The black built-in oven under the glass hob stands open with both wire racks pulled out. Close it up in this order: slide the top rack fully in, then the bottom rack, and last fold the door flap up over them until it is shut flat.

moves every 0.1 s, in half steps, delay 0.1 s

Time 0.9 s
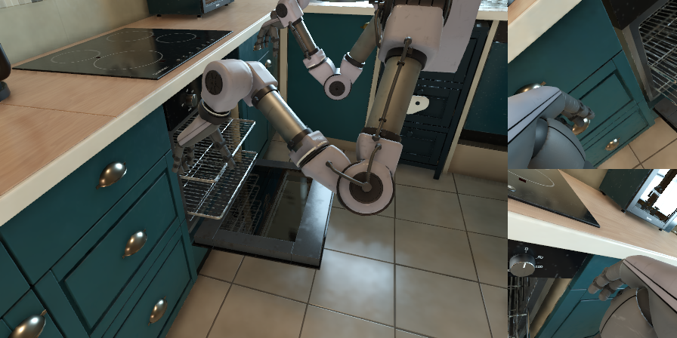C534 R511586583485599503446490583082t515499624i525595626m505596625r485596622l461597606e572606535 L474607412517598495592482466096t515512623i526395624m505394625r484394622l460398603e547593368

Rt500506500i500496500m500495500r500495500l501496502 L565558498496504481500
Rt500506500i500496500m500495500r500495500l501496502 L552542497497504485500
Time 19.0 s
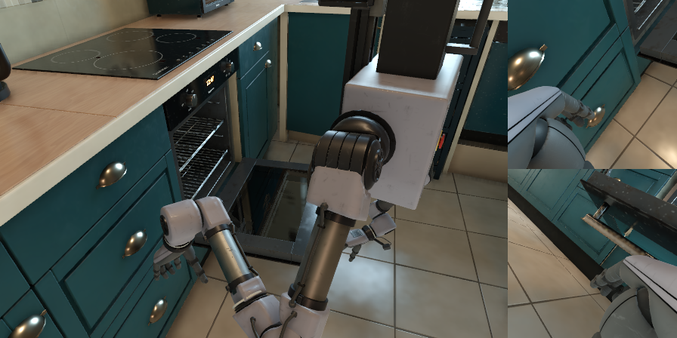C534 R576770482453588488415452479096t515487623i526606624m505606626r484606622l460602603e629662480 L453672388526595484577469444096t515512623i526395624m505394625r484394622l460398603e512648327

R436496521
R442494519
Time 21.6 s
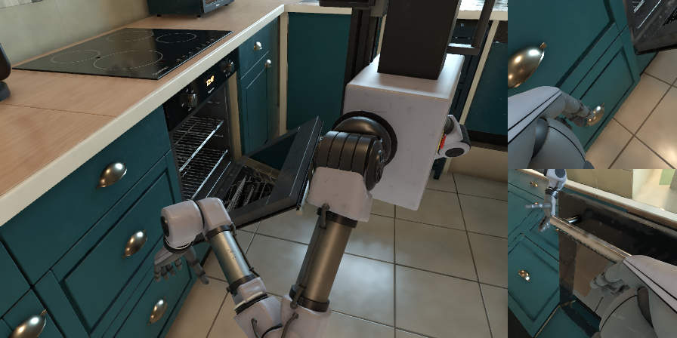C534 R545702492429568483434427483096t515487623i526606624m505605626r484609621l460602603e658640490 L454672388527595484577469444096t515512623i526395624m505394625r484394622l460398603e512648326

R434406525495500514500
R431410528495502511500m500510496
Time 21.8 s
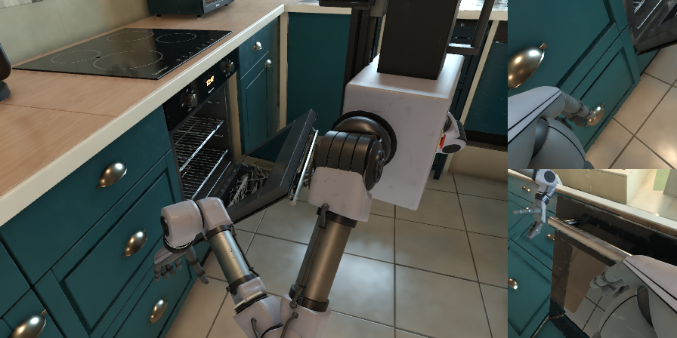C534 R538691494425564481438423484096t515487623i526606624m505606626r484607621l460602603e656639497 L454672388527595484577469444096t515512623i526395624m505394625r484394622l460398603e512648327

R427412528497502510500
R424414528497500510500
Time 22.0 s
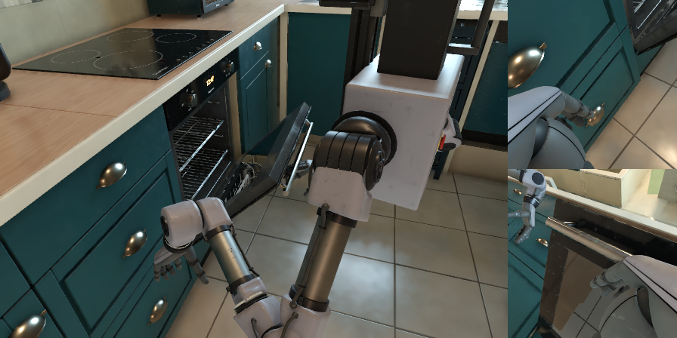C534 R531683497424562481440421485096t515487623i526606624m505606625r484607621l460602603e654640499 L454672388527595484577469444096t515512623i526395624m505394625r484394622l460398603e512648327

R421418527499500508500m500510496
R419422529499500506500
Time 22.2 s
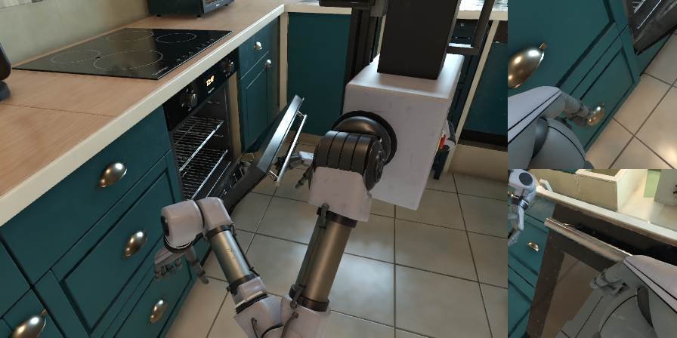C534 R523675499422560480442420485096t515487623i526606624m505606625r484607621l460602603e650644499 L454672388527595484577469444096t515512623i526395624m505394625r484394622l460398603e512648327

R419426529m500510496
R416428531498502501500
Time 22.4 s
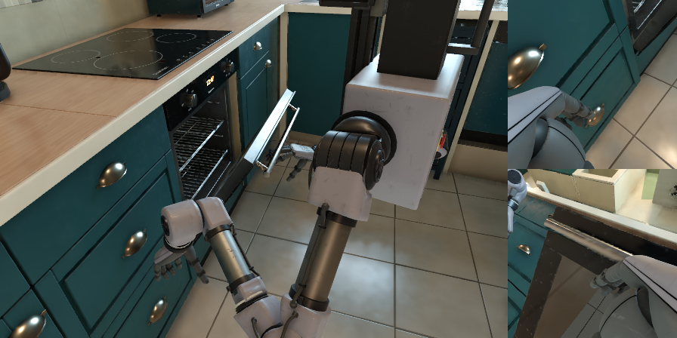C534 R515668502422559480443419485096t515487623i526606624m505607625r484607621l460602603e643651495 L454672388527595484577469444096t515512623i526395624m505394625r484394622l460398603e512648327

R415432532499504498500
R415438532502502496500
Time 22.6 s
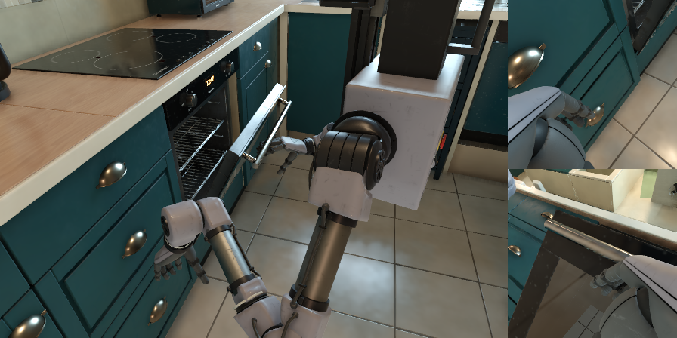C534 R506662504422559480442419486096t515487623i526606624m505607625r484607621l460602603e632658491 L454672388526595484577469444096t515512623i526395624m505394625r484394622l460398603e512648327

R418444530503502493500
R429454524503502493500
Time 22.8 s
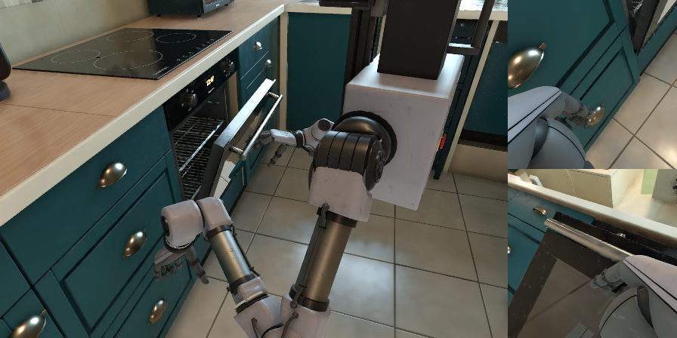C534 R497657507423561480440421485096t515487623i526606624m505608625r484607621l460602603e620663489 L454672388526595484577469444096t515512623i526395624m505394625r484394622l460398603e512648327

R436460521503502493500m500508497
R448468517504500492500
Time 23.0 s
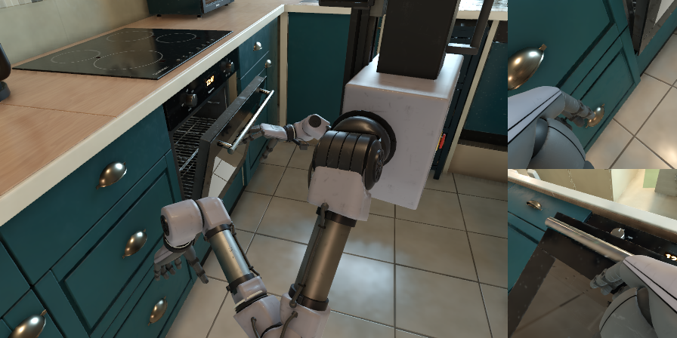C534 R491653510425564481438423486096t515487623i526606624m505608625r484607621l460602603e609665487 L454672388526595484577469444096t515512623i526395624m505394625r484394622l460398603e512648327

R455472516504500492500
R461476511504500492500m500507497
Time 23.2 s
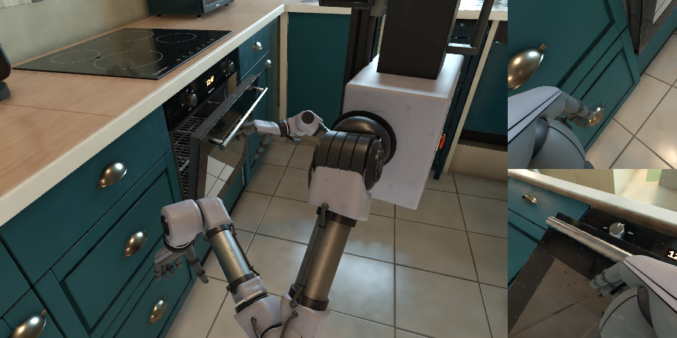C534 R486651511428566481435425485096t515487623i526606624m505608625r484607621l460602603e600666487 L454672388526595484577469444096t515512623i526395624m505394625r484394622l460398603e512648327

R464478509505500494500
R467480509505500494500
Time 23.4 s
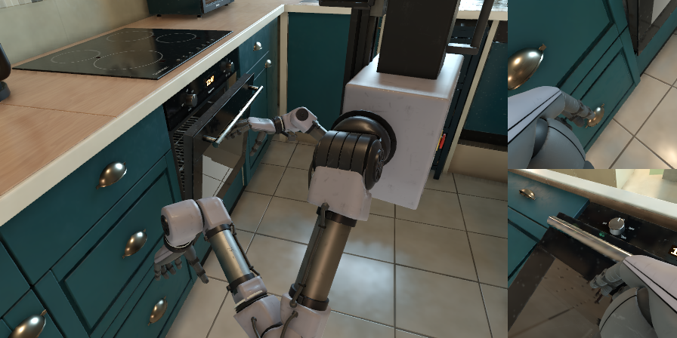C534 R482650512430569482433427485096t515487623i526606624m505607625r484607621l460602603e594666487 L454672388526595484577469444096t515512623i526395624m505394625r484394622l460398603e512648327

R469480508505500494500
R471482508505500494500m500507498
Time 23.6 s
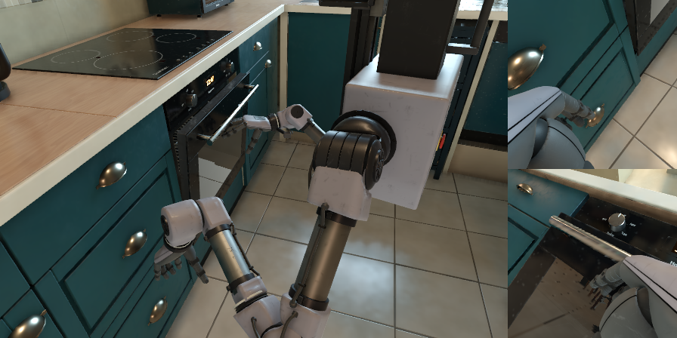C534 R478648513432571482431430484096t515487623i526606624m505607625r484607621l460602603e588665487 L454672388526595484577469444096t515512623i526395624m505394625r484394622l460398603e512648327

R474488509505500494500
R485500506m500497501
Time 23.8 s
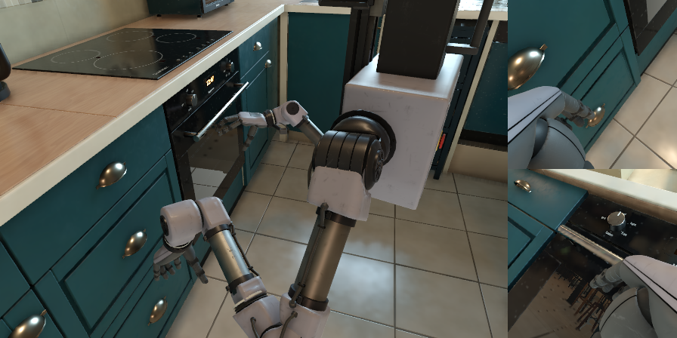C534 R475646514433573483429431483096t515487623i526606624m505614623r484607621l460602603e583665487 L454672388526595484577469444096t515512623i526395624m505394625r484394622l460398603e512648327

Rm500493502
hold
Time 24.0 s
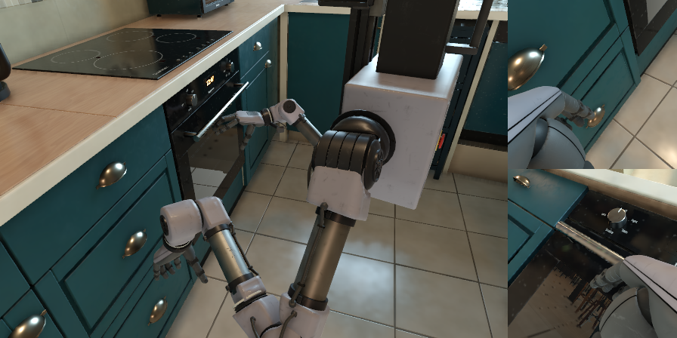C534 R475646515434573484429432483096t515487623i526606624m505610624r484607621l460602603e581664487 L454672388526595484577469444096t515512623i526395624m505394625r484394622l460398603e512648327

hold
hold
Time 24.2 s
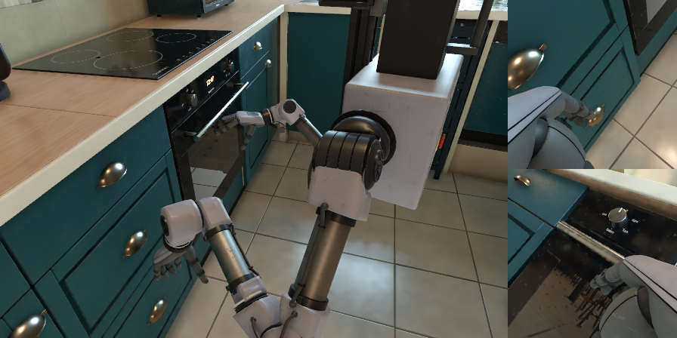C534 R475646514434573484429432483096t515487623i526606624m505607625r484607621l460602603e582665487 L454672388527595484577469444096t515512623i526395624m505394625r484394622l460398603e512648327

hold
R518508494
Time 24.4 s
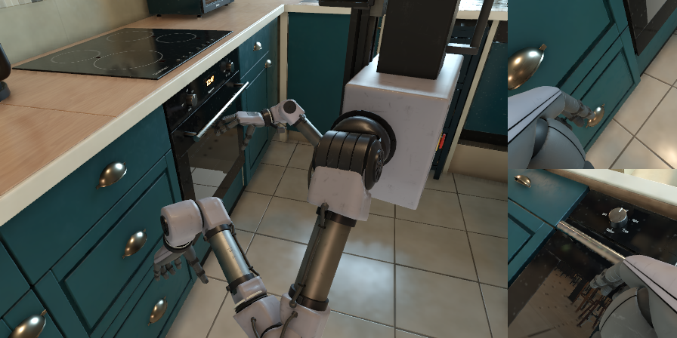C534 R475646514434573484429432483096t515487623i526606624m505607625r484607621l460602603e582665487 L454672388526595484577469444096t515512623i526395624m505394625r484394622l460398603e512648327

R541516488
R560526481
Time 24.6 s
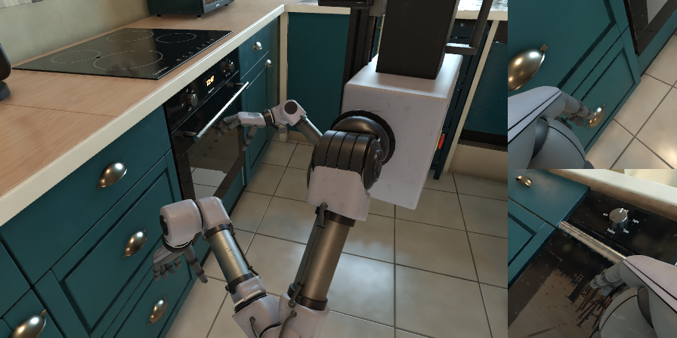C534 R478648513434573484429432483096t515487623i526606624m505607625r484607621l460602603e586665486 L453672388526595484577469444096t515512623i526395624m505394625r484394622l460398603e512648327

R572530477
R574532476
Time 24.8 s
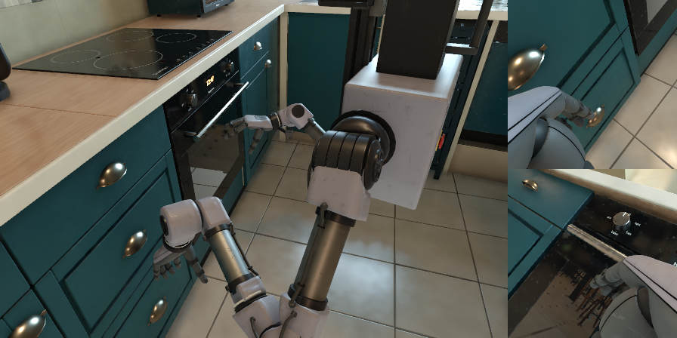C534 R486651511434573484429432483096t515487623i526606624m505607625r484607621l460602603e596666485 L454672388527595484577469444096t515512623i526395624m505394625r484394622l460398603e512648327

R568528478
R554524483
